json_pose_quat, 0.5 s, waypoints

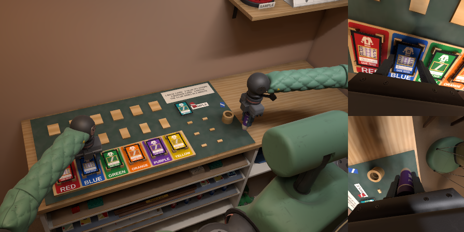R 508 -342 122, 0 0 -100, -98 22 0, 29. L 718 312 47, 0 0 -100, -22 -98 0, 63. Base. Camera -132 600 1163, 55 -46 -69, -58 -81 7
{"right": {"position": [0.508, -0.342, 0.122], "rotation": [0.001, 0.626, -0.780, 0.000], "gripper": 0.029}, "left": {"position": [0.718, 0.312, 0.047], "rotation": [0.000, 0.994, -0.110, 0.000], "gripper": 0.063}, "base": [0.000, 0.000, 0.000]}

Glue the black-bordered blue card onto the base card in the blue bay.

{"right": {"gripper": 0.021}, "left": {"position": [0.718, 0.312, 0.045], "rotation": [0.000, 0.994, -0.105, 0.000], "gripper": 0.070}}
